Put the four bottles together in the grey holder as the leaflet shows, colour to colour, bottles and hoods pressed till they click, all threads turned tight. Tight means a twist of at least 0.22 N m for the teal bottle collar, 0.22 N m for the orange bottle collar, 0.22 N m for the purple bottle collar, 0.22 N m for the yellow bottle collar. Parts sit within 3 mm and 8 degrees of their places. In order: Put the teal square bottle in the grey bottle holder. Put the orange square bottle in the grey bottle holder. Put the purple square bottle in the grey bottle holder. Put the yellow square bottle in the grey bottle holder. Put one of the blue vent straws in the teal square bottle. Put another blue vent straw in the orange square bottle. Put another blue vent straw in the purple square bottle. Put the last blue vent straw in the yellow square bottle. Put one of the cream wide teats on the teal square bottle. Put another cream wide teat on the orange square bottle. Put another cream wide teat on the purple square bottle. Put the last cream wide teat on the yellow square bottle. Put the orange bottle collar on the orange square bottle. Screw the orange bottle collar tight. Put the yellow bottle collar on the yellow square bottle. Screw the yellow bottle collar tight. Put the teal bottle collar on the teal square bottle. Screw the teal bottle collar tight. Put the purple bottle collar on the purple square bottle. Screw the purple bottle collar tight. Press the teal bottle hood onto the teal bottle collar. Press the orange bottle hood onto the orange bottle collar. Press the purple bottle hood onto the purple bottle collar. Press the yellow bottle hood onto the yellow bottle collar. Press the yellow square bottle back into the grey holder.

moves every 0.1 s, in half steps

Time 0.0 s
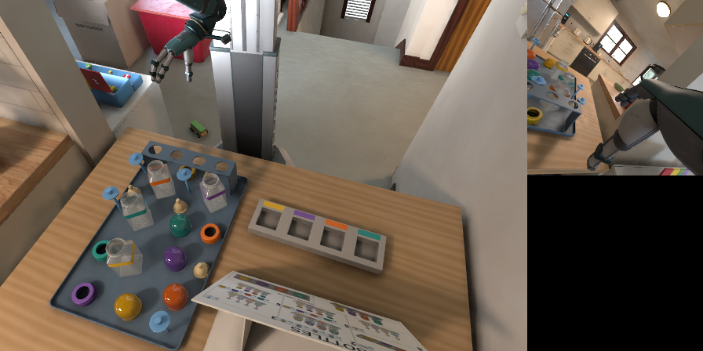C552 R435642449472588463439453436096t515488623i521606624m504606625e423546442

hold
R500484500
R498458499
R498444499501500498500
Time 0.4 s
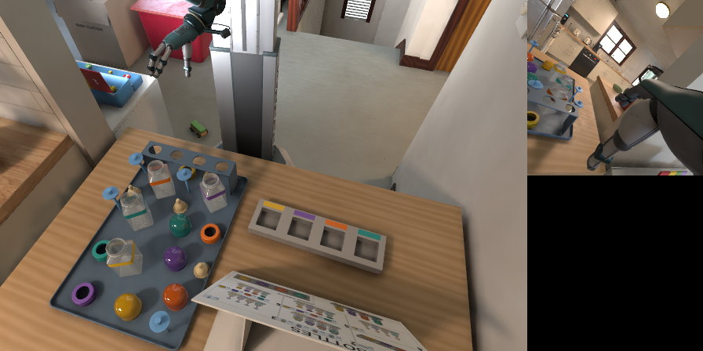C552 R435636449472589463439454436096t515488623i521606624m504606625e423542442

R498460499
hold
hold
R501498496t500501500i500499500m500499500
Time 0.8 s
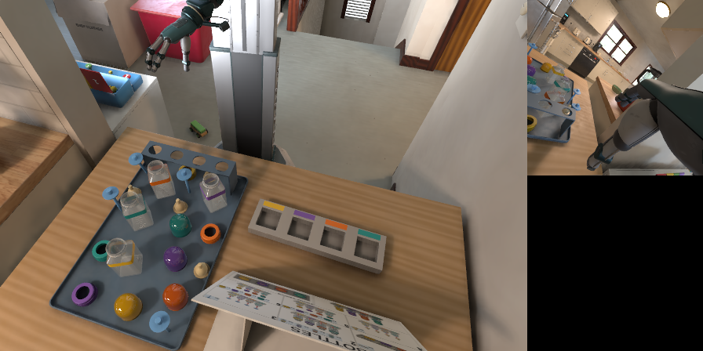C552 R434633449472589463439454435096t515488623i521606624m504606625e422537441

R496490478502494501500t500512501i500488501m500488500
R493480454506490499500t500512501i500486501
R489470432508486496500t500514501i500487500m500488500
R489460414511482495500t500513500i500488500m500488500
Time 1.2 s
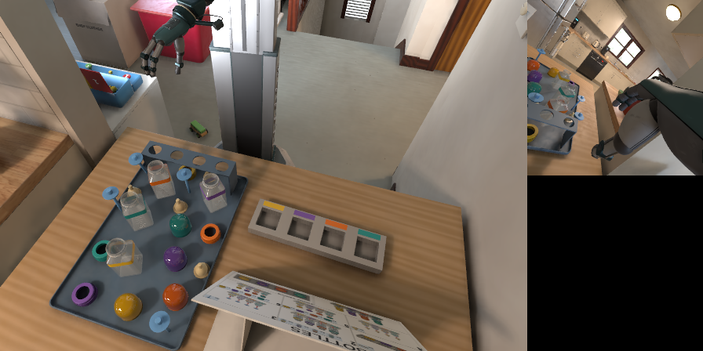C552 R433628437477591465444458428074t515503625i521590625m504593625e427523438

R489450407512482496500t500511500i500495500m500488500
R491444408515482496500t500505500i500495500m500495500
R493440412518484495500t500501500i500499500
R496434414518484495500t500507500i500494500m500498500
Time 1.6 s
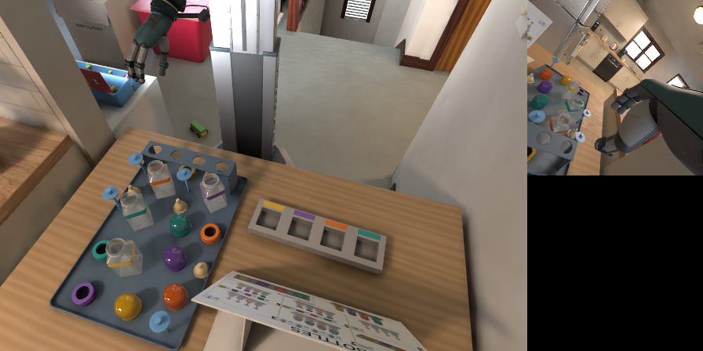C552 R431616417483595474453469417059t515510625i521584625m504585625e440491442

R500430417518484495500t500501500i500498500
R503428419519484497500t500508500i500494500m500496500
R503426422521486495500t500498500i500501500m500499500
R503426422519486497500
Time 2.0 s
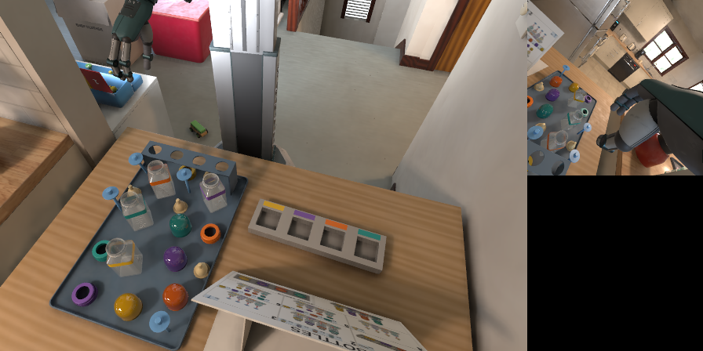C552 R431600400489598486463483409052t515514625i521580625m504582625e453469454

R503426422518486495500
R503426422517488497500
R503428422515488496500
R504430425514490498500
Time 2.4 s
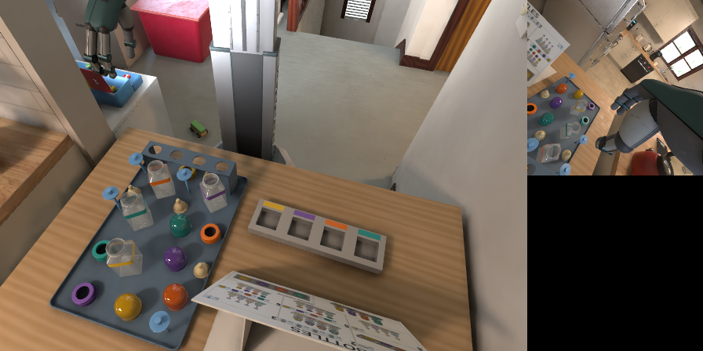C552 R432584383492600497471495404055t515512625i521582625m504582625e460462461

R503438433511492498500
R503450446507494500500
R503472468503496500500
R502490490
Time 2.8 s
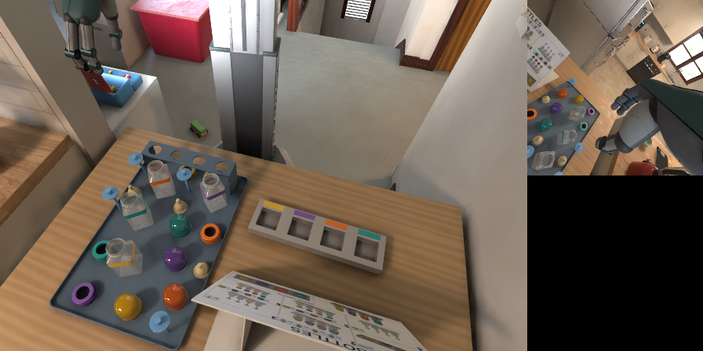C552 R432575374492600502475500403055t515512625i521582625m504582625e462461462

hold
hold
B501500499
B510500492
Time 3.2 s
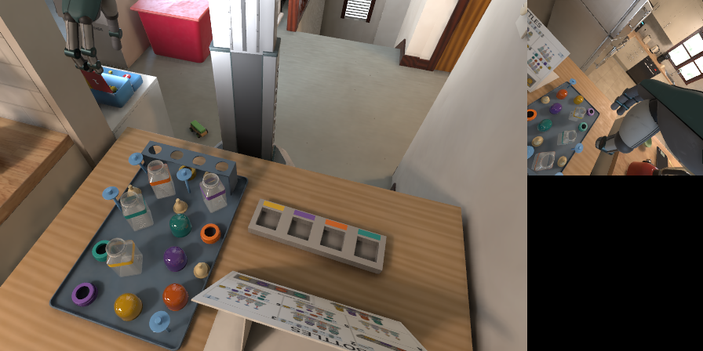C552 R432575374492600502475500403055t515512625i521582625m504582625e462461462

B523500479
R496504492 B532499471
R494506491 B532499471
B521500482
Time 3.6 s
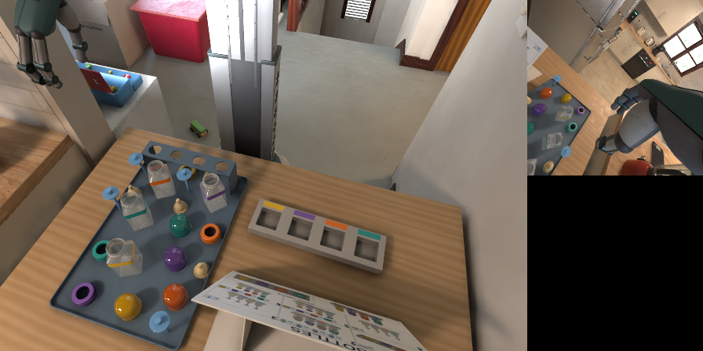C552 R417576364493600503467500406055t515512625i521582625m504582625e455461451

R504496508
hold
hold
hold
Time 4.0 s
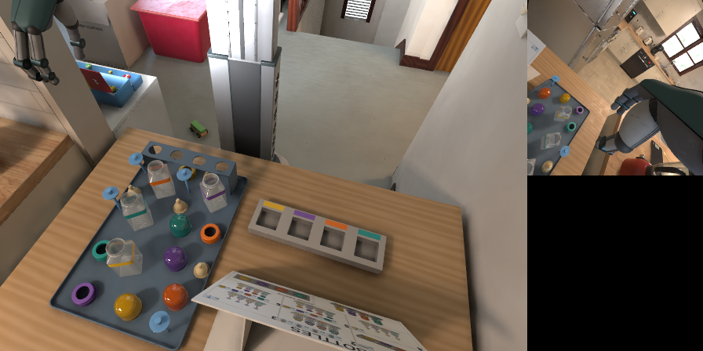C552 R418575366492600502467499406055t515512625i521582625m504582625e454461450

hold
hold
R501496506
hold
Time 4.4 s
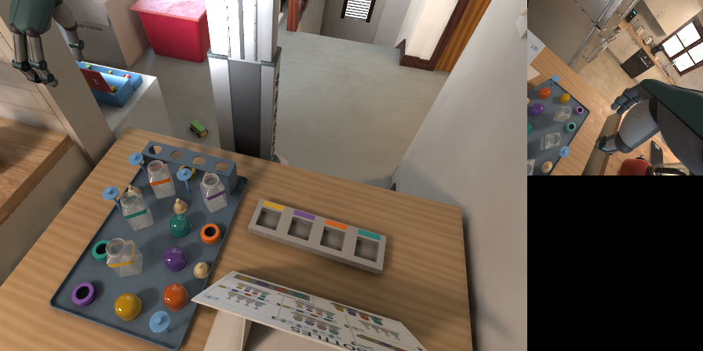C552 R417575365492600502467500406055t515512625i521582625m504582625e454461450

hold
hold
R500502500
R500506503e500508500
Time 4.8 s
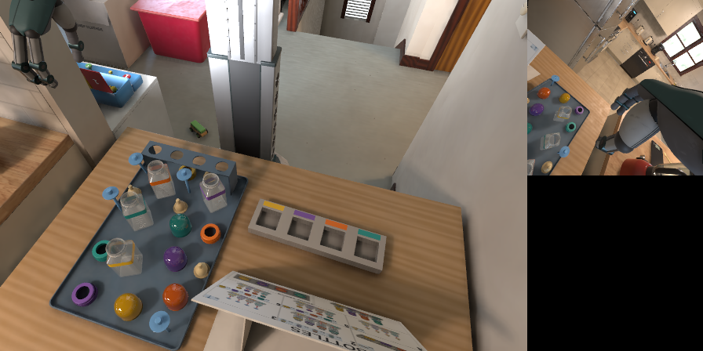C552 R417575365492600502467500406055t515512625i521582625m504582625e454461450

R500516500e500518500
R498526499e500526500
R500534500e500534500
R500540500e500540500
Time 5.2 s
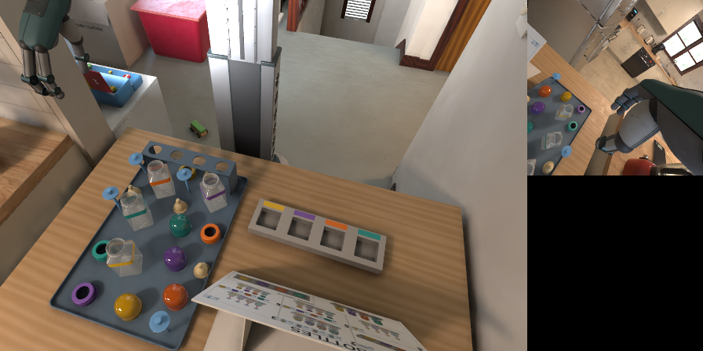C552 R417582365492600502467500406055t515512625i521582625m504582625e454467450

R500546500e500544497
R500550500e498546496
R500550500e498544496
R500540500e500540500
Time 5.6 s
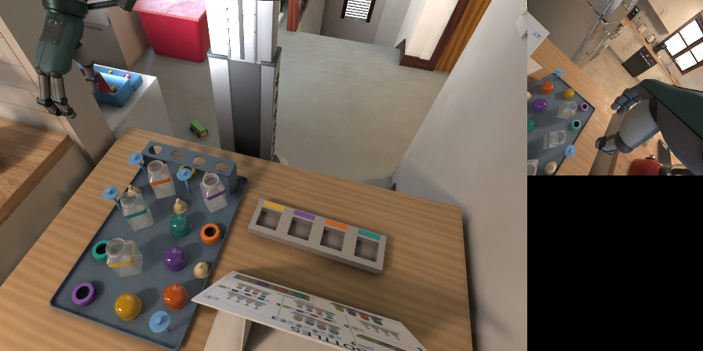C552 R417593365492600502467500406055t515512625i521582625m504582625e454477449

R502540501e500540500
R502540501e500540500
R500540500e500540500
R498538499e500540500
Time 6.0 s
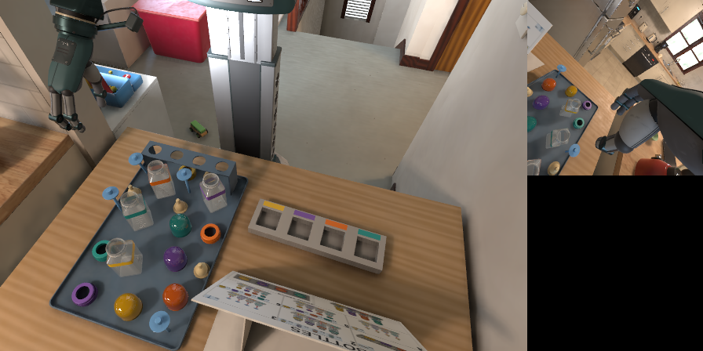C552 R417602365492600502467500406055t515512625i521582625m504582625e454486449

R500540500e500540500
R499540502e500540500
R500538500e502540501
R500540500e500540500
